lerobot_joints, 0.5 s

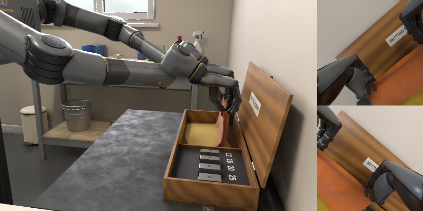R joints 59 19 -63 60 8 -50 73, 782 -12 134, 35 0 -94, 94 1 35, 0, tips 15 27 122, 23 39 120, 6 41 121, -13 47 121. L joints 64 46 -81 69 24 -28 73, 797 173 132, 34 -4 -94, -93 13 -34, 0, tips 17 -26 123, 23 -41 121, 6 -42 121, -13 -47 121. Torso joints 708. Base. Camera 652 -824 368, -10 96 -27, 99 11 1
{"right_j1.pos": 59.1, "right_j2.pos": 19.4, "right_j3.pos": -62.7, "right_j4.pos": 60.2, "right_j5.pos": 7.7, "right_j6.pos": -50.1, "right_j7.pos": 72.6, "right_grip.pos": 0, "right_thumb_x.pos": 15.2, "right_thumb_y.pos": 26.6, "right_thumb_z.pos": 122.2, "right_index_x.pos": 22.8, "right_index_y.pos": 39.4, "right_index_z.pos": 120.5, "right_middle_x.pos": 5.6, "right_middle_y.pos": 41.2, "right_middle_z.pos": 121.2, "right_ring_x.pos": -12.6, "right_ring_y.pos": 47.4, "right_ring_z.pos": 120.6, "left_j1.pos": 64.3, "left_j2.pos": 46.0, "left_j3.pos": -80.9, "left_j4.pos": 69.3, "left_j5.pos": 24.1, "left_j6.pos": -28.2, "left_j7.pos": 73.3, "left_grip.pos": 0, "left_thumb_x.pos": 16.8, "left_thumb_y.pos": -25.5, "left_thumb_z.pos": 122.6, "left_index_x.pos": 22.9, "left_index_y.pos": -40.6, "left_index_z.pos": 121.2, "left_middle_x.pos": 5.6, "left_middle_y.pos": -41.6, "left_middle_z.pos": 121.5, "left_ring_x.pos": -12.6, "left_ring_y.pos": -47.3, "left_ring_z.pos": 121.0, "t1.pos": 708.3, "forward.pos": 0.0, "left.pos": 0.0, "turn_left.pos": 0.0}

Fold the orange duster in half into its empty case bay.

{"right_j1.pos": 62.1, "right_j2.pos": 20.4, "right_j3.pos": -60.2, "right_j4.pos": 62.1, "right_j5.pos": 11.9, "right_j6.pos": -53.2, "right_j7.pos": 68.3, "right_grip.pos": 0, "right_thumb_x.pos": 18.6, "right_thumb_y.pos": 45.4, "right_thumb_z.pos": 116.3, "right_index_x.pos": 22.3, "right_index_y.pos": 32.8, "right_index_z.pos": 116.9, "right_middle_x.pos": 5.6, "right_middle_y.pos": 39.3, "right_middle_z.pos": 119.9, "right_ring_x.pos": -12.1, "right_ring_y.pos": 47.3, "right_ring_z.pos": 120.5, "left_j1.pos": 69.6, "left_j2.pos": 46.9, "left_j3.pos": -82.0, "left_j4.pos": 69.6, "left_j5.pos": 33.1, "left_j6.pos": -29.8, "left_j7.pos": 67.4, "left_grip.pos": 0, "left_thumb_x.pos": 18.9, "left_thumb_y.pos": -46.8, "left_thumb_z.pos": 115.8, "left_index_x.pos": 22.5, "left_index_y.pos": -33.1, "left_index_z.pos": 117.0, "left_middle_x.pos": 5.6, "left_middle_y.pos": -39.0, "left_middle_z.pos": 120.0, "left_ring_x.pos": -13.0, "left_ring_y.pos": -47.2, "left_ring_z.pos": 121.0, "t1.pos": 708.2, "forward.pos": 0.0, "left.pos": 0.0, "turn_left.pos": 0.0}
